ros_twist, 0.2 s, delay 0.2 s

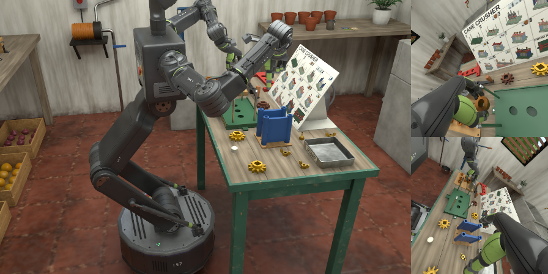R 348 -365 1116, -2 0 -100, 45 89 -1, 96, tips 15 -12 123, 24 105 124, 6 106 125, -10 41 66, -22 39 60. L 385 87 993, -1 1 -100, -94 -35 0, 30, tips 15 -23 124, 24 -68 125, 6 -68 125, -10 -43 56, -22 -42 50. Base. Camera -232 -1501 1615, 25 83 -50, 96 -29 0

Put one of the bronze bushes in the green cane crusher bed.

right_twist: {linear: {x: 0.000, y: 0.000, z: 0.000}, angular: {x: 0.00, y: 0.00, z: 0.00}}
right_gripper: {position: 0.096}
right_thumb: {thumb_x: 0.000, thumb_y: 0.000, thumb_z: 0.000}
right_index: {index_x: 0.000, index_y: 0.000, index_z: 0.000}
right_middle: {middle_x: 0.000, middle_y: 0.000, middle_z: 0.000}
right_ring: {ring_x: 0.000, ring_y: 0.000, ring_z: 0.000}
right_little: {little_x: 0.000, little_y: 0.000, little_z: 0.000}
left_twist: {linear: {x: -0.028, y: -0.224, z: -0.077}, angular: {x: -0.04, y: 0.02, z: -0.33}}
left_gripper: {position: 0.015}
left_thumb: {thumb_x: 0.000, thumb_y: 0.000, thumb_z: 0.000}
left_index: {index_x: 0.000, index_y: 0.000, index_z: 0.000}
left_middle: {middle_x: 0.000, middle_y: 0.000, middle_z: 0.000}
left_ring: {ring_x: 0.000, ring_y: 0.000, ring_z: 0.000}
left_little: {little_x: 0.000, little_y: 0.000, little_z: 0.000}
cmd_vel: {linear: {x: 0.000, y: 0.000}, angular: {z: 0.00}}
